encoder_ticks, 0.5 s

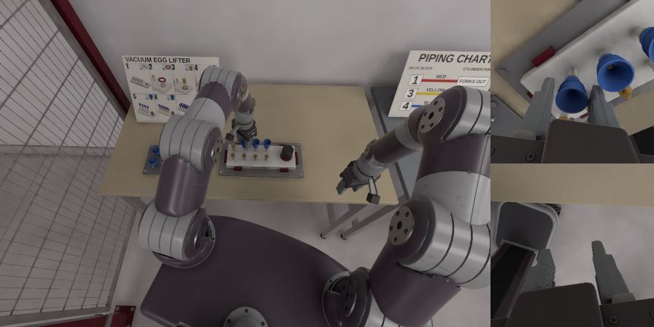R joints 0 34 23 105 0 18 -32, 420 -189 173, 0 0 -100, 53 -85 0, 44. L joints 5 55 28 65 0 32 -31, 522 227 95, -1 0 -100, -44 -90 0, 40. Torso joints 884. Base. Camera 5 24 893, 46 18 -87, 36 -93 0
2048,2438,2313,3239,2045,2248,1687,44,2102,2676,2366,2791,2047,2409,1697,40,884,0,0,2048

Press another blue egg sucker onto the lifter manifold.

2047,2437,2313,3240,2044,2248,1688,44,2118,2587,2365,2848,2048,2444,1680,40,884,0,0,2048
